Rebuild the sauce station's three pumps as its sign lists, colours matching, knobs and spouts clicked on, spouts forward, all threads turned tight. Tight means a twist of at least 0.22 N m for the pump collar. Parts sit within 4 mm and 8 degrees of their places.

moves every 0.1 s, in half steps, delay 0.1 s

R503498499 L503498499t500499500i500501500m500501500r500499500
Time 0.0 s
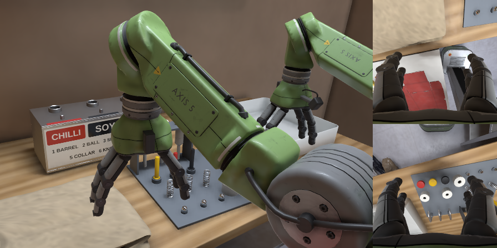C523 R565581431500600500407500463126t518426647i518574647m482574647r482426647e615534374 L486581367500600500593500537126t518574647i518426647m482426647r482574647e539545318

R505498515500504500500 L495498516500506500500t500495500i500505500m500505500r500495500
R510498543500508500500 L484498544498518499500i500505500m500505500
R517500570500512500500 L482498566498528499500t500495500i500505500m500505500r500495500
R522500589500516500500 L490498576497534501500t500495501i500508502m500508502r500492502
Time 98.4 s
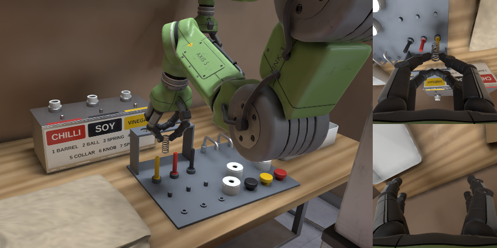C523 R519558557500600500402500479126t518426647i518574647m482574647r482426647e560488491 L491580437487594532408500461012t518515646i518487646m482494643r482506643e529535347

L456446586500498500500
L456452588500498500500
L454456590501498501500
L453460591501498501500
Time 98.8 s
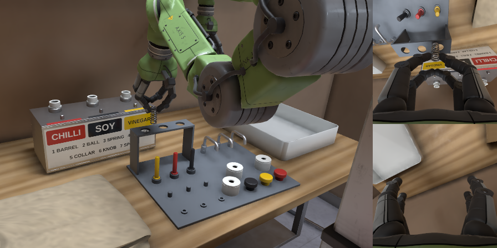C523 R519558557500600500402500479126t518426647i518574647m482574647r482426647e560488491 L481569456487594531409501460012t518515646i518487646m482494643r482506643e520533369

L453464591501498501500
L453468594503496500500
L451474595
L451480595
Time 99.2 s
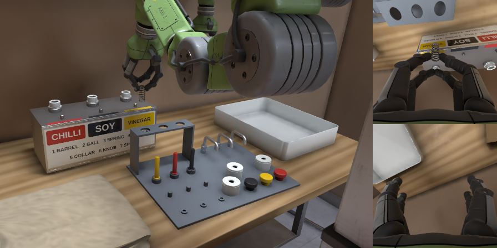C523 R519558557500600500402500479126t518426647i518574647m482574647r482426647e560488491 L472562473486594531409500458012t518515646i518487646m482494643r482506643e511527389

L451486595501498501500
L453496591
L456506586
L467520562
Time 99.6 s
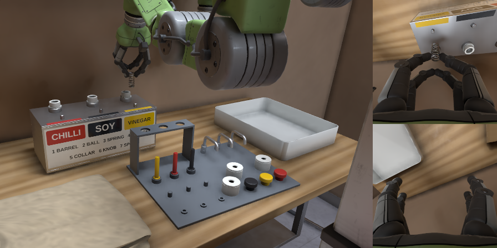C523 R519558557500600500402500479126t518426647i518574647m482574647r482426647e560488491 L461559496486594530410501457012t518515646i518487646m482494643r482506643e501519408

L481528536503498500500
L492522512
hold
hold
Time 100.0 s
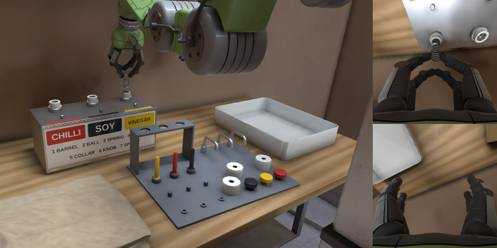C523 R519559558500600500402500479126t518426647i518574647m482574647r482426647e560488491 L456563505486594531410501456012t518515646i518487646m482494643r482506643e497516416

L502500496501500501500
L501502499
L500512500
L500522497
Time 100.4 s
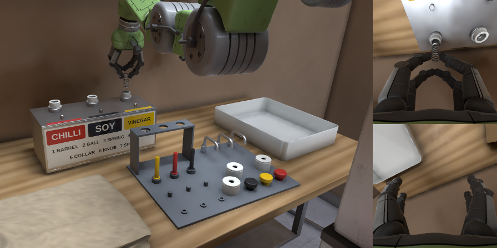C523 R519558557500600500402500479126t518426647i518574647m482574647r482426647e560488491 L456563505486594531410501456012t518515646i518487646m482494643r482506643e498517416

L500528494
L500528494
L500532497
L500534497
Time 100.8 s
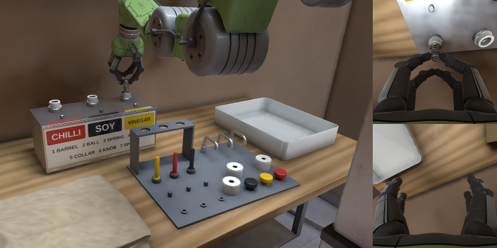C523 R519558558500600500402500479126t518426647i518574647m482574647r482426647e560488491 L456569505486594531410501456012t518515646i518487646m482494643r482506643e498519416

L502524496
L500508497501500501500
hold
hold
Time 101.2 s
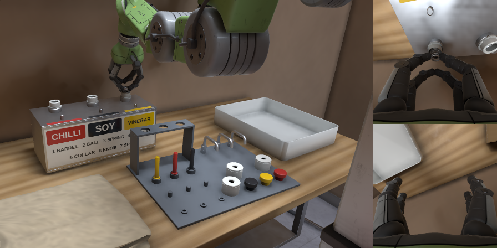C523 R519558557500600500402500479126t518426647i518574647m482574647r482426647e560488491 L456573505485594531410501456012t518515646i518487646m482494643r482506643e498521415

Lt500491497i500513495m500507497r500493497
L503496497t500497499i500504499m500502499r500498499
Lt500501500i500499500m500499500r500501500
Lt500501500i500499500m500499500r500501500
